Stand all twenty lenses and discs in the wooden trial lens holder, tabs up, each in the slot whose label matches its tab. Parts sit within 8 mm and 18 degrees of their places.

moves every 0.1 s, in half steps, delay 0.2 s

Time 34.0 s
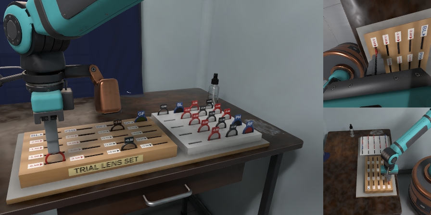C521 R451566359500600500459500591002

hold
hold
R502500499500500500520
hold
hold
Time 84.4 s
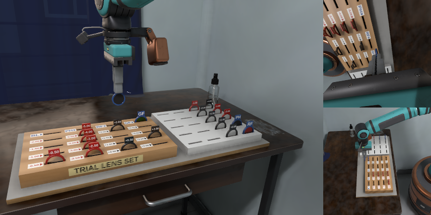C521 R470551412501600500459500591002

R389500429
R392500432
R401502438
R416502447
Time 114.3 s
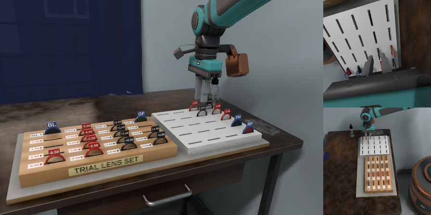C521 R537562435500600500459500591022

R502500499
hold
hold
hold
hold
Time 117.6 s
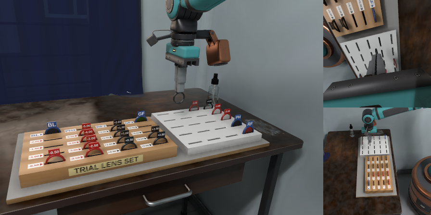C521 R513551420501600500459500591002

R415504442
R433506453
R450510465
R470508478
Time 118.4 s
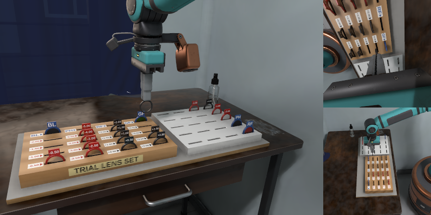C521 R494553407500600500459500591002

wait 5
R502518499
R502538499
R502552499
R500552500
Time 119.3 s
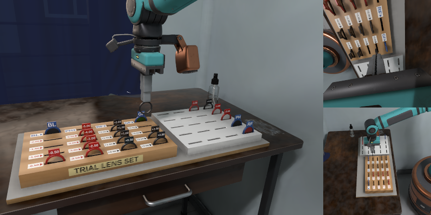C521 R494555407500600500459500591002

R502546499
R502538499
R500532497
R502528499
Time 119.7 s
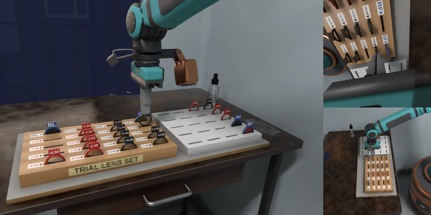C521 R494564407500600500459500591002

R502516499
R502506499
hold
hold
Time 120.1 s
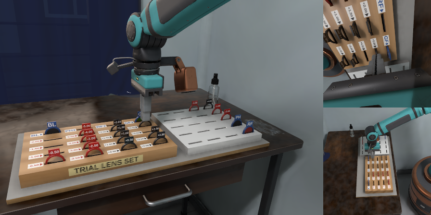C521 R494568407500600500459500591002

R502500499500500500520
hold
hold
hold
R500490497
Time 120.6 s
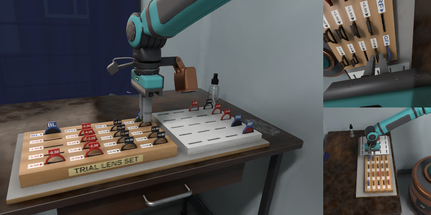C521 R494568407500600500459500591022

R500480497
R506464505
R519452518
R538452539
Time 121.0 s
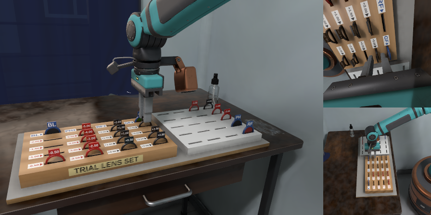C521 R494567407500600500459500591022

R561464562
R578478578
R587490587
R589494588
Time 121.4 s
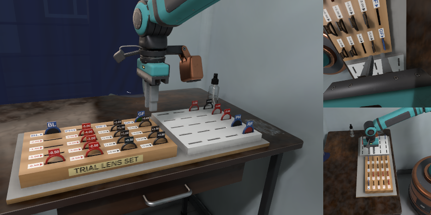C521 R500560414500600500459500591022

R589496588
R589498588
R589500588
R582504583
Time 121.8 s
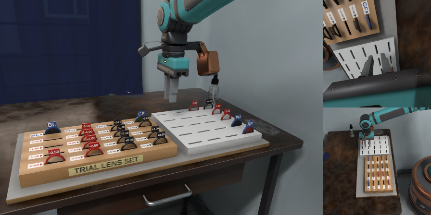C521 R515559429499600500459500591022

R573506575
R559512560
R546516546
R530516530
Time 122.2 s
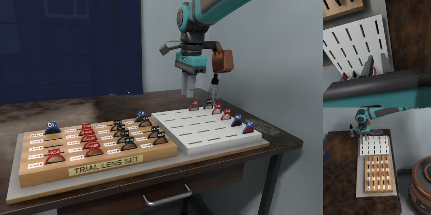C521 R528560443500600499459500591022

R517510515
R506506505
hold
hold
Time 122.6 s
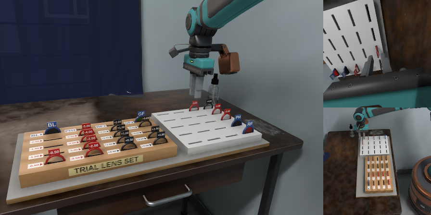C521 R533563448500600500459500591022

hold
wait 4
R498498497
hold
hold
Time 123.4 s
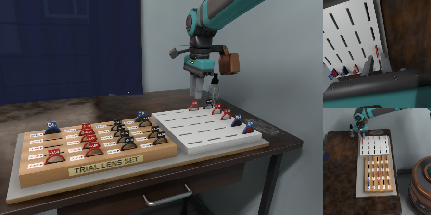C521 R533563448500600500459500591022

hold
hold
R502518499
R502536499
R500540500
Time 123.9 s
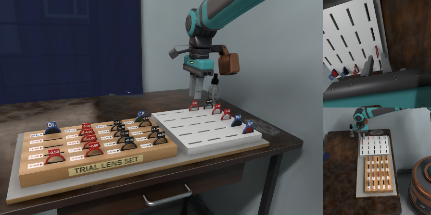C521 R533563448500600500459500591022

R499528498500500500478
hold
R500500497
hold
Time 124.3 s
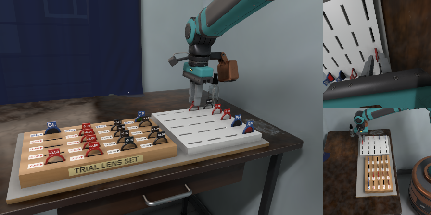C521 R533569448500600500459500591010

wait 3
R499482498
R499466498
R496440495
R490424487
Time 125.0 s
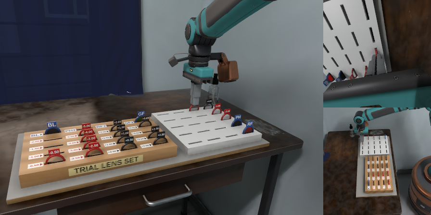C521 R533568448500600500459500591002

R467418470
R440424448
R414444428
R401464418
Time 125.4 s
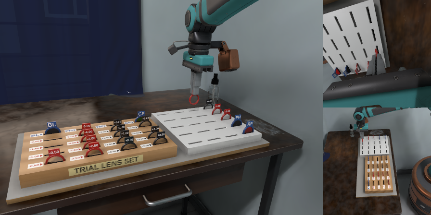C521 R531558447500600500459500591002

R394484412
R393494411
R392498409
R392498409
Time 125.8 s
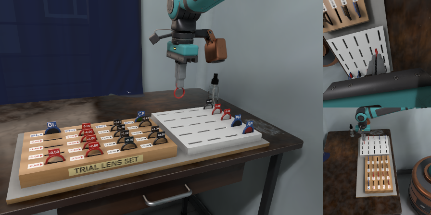C521 R514551433501600500459500591002

R392498409
R392498409
R392498409
R392498409
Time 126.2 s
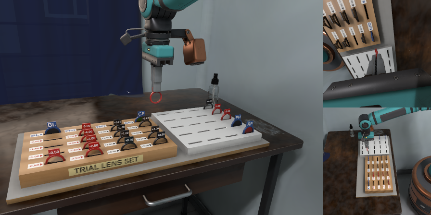C521 R498551420501600500459500591002

R393500411
R393500411
R393500411
R392498409
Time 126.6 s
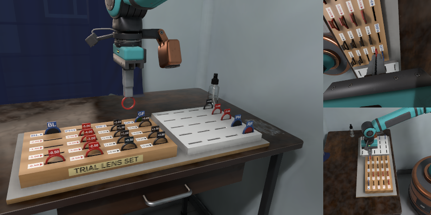C521 R480551405501600500459500591002

R393498411
R396500411
R406502421
R418504430
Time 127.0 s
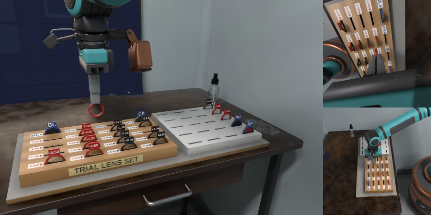C521 R460551389501600500459500591002

R436506446
R453508458
R470508475
R486506485
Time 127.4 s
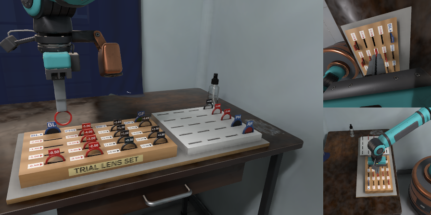C521 R447552378501600500459500591002

R495502494
hold
hold
hold
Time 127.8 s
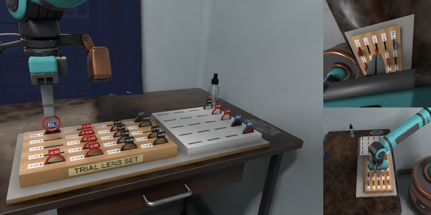C521 R443554375500600500459500591002

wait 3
R504496499
hold
hold
R503498500
hold
hold
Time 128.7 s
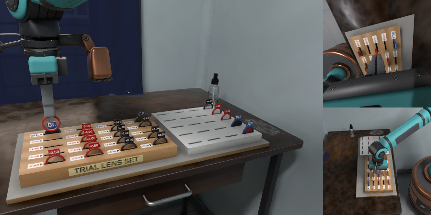C521 R444553375500600500459500591002

R502518499
R502538499
R502552499
R502552499
R502544499
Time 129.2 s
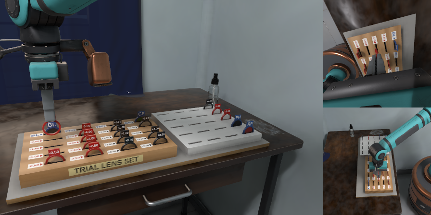C521 R443557375500600500459500591002

R503538498
R503532498
R502530499
R502516499
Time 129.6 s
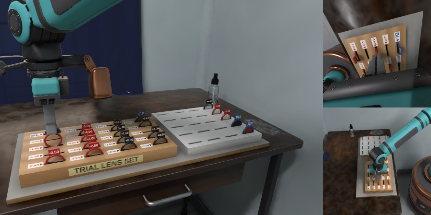C521 R444565375500600500459500591002

hold
hold
R503500500500500500520
hold
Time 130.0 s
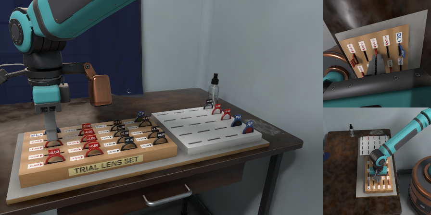C521 R443568375500600500459500591002

hold
hold
R502494499
R502482499
R506468501
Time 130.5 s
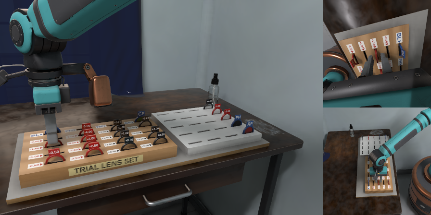C521 R443568375500600500459500591022

R526454505
R551448511
R587458521
R614472530
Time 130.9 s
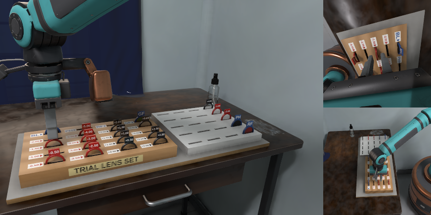C521 R444565375500600500459500591022

R634486536
R642492537
R645496537
R645498537
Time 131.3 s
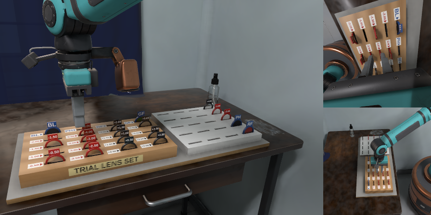C521 R461559380500600500459500591022

R643498538
R643498538
R645498537
R645498537
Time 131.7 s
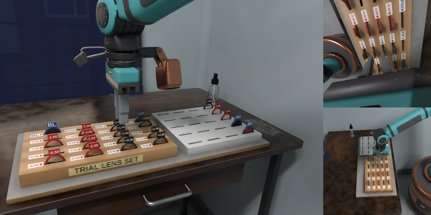C521 R484559386499600499459500591022

R645498537
R643498538
R643498538
R642498537
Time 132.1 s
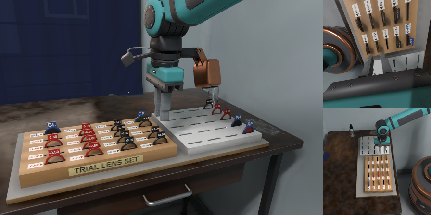C521 R508559392499600499459500591022

R643498538
R645498537
R643500538
R639500536
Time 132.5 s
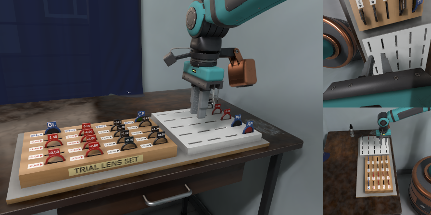C521 R534559400499600499459500591022

R627504533
R610508528
R587512521
R565516515
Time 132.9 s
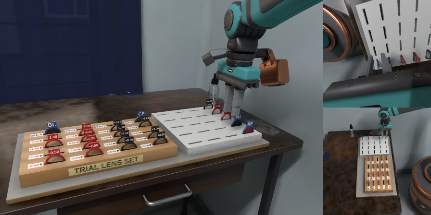C521 R554560405499600499459500591022

R540514509
R521512504
hold
R502502499
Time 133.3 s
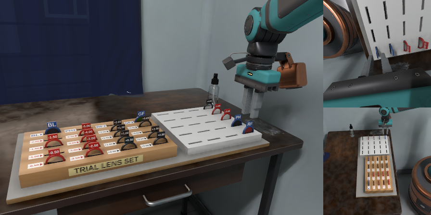C521 R566562408499600500459500591022

hold
hold
hold
R499498498
R496498498
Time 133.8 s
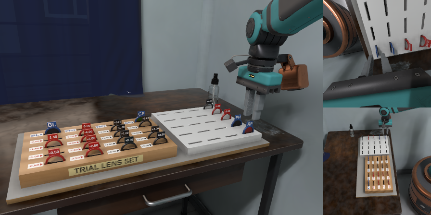C521 R567563409500600500459500591022

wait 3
R500498497
hold
hold
R500518497
R499536498
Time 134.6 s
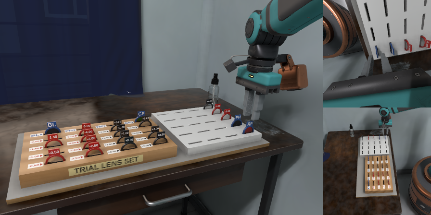C521 R567563408500600500459500591022

R499540498
R500528500500500500478
hold
R500502497
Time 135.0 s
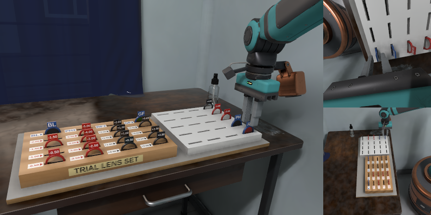C521 R567569409500600500459500591012

hold
hold
R500484497
R499468498
R496440498
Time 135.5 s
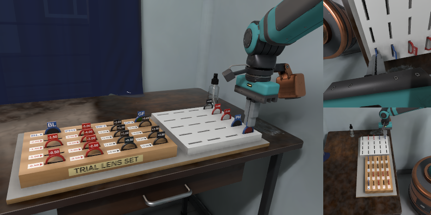C521 R567569408500600500459500591002

R486422498
R455416497
R419424497
R386444497
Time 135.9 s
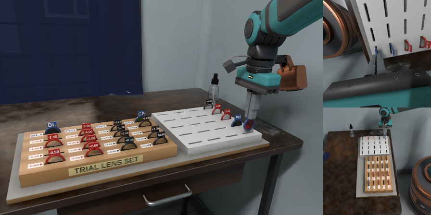C521 R565560408500600500459500591002

R368466496
R360484495
R358494496
R358498496
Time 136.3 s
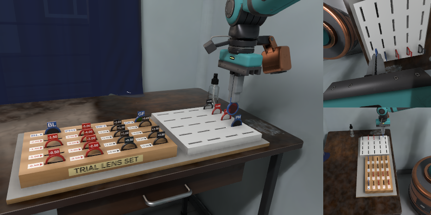C521 R550552408501600500459501591002

R355500496
R355498496
R355498496
R356498497
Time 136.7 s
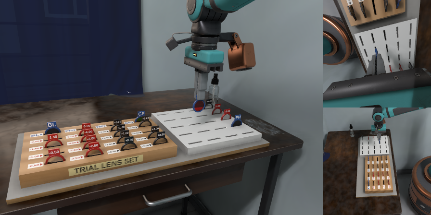C521 R527551408501600500459501591002

R356498497
R358500496
R361502497
R374502497
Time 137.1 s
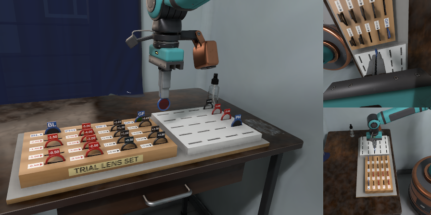C521 R503551408501600500459500591002

R389504497
R414506496
R435508497
R460508498
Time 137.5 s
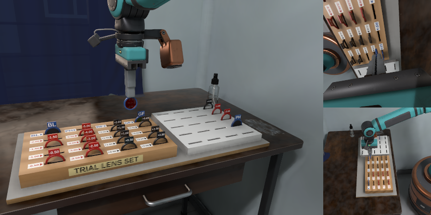C521 R482551407501600500459500591002

R479508499
hold
hold
R500498500
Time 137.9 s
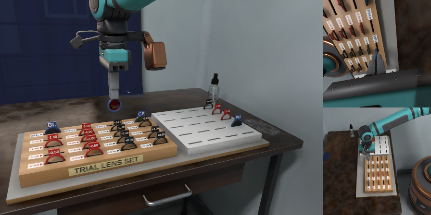C521 R473553407500600500459500591002

hold
hold
hold
hold
hold
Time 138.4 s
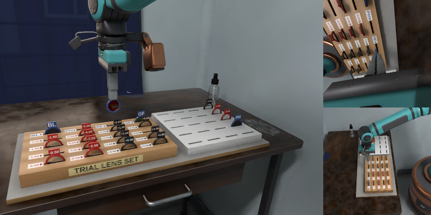C521 R472553407500600500459500591002

R504496499
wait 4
R502518499
R502538499
R502552499
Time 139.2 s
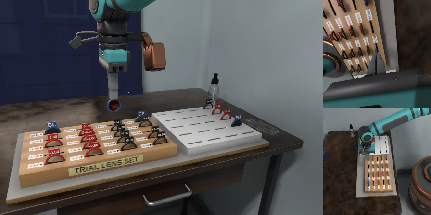C521 R472553407500600500459500591002

R502552499
R502546499
R502540499
R502534499
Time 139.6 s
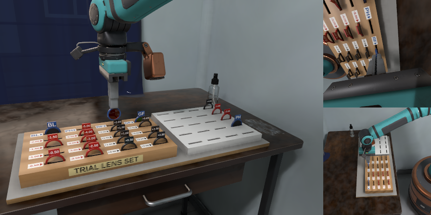C521 R472562407500600500459500591002

R502526499
R502516499
hold
hold
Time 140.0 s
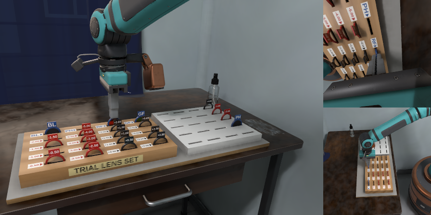C521 R472567407500600500459500591002

hold
R502500499500500500520
hold
hold
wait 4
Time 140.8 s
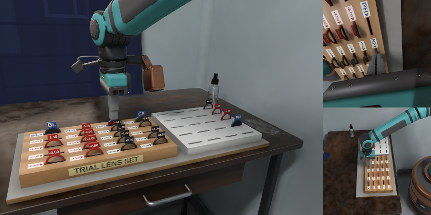C521 R472568407500600500459500591019

hold
R502490499
R502476499
R516460501
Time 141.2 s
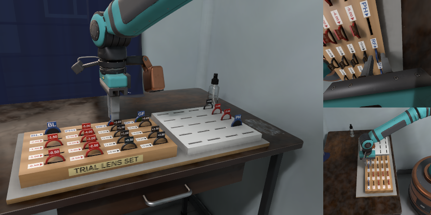C521 R472568407500600500459500591022

R536450505
R570452509
R604466513
R629480516
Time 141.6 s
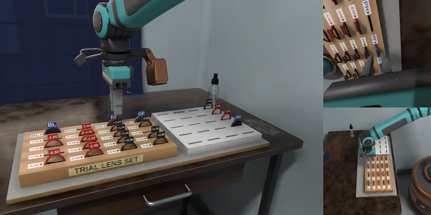C521 R477561408500600500459500591022

R640490518
R645496517
R646498519
R646498519
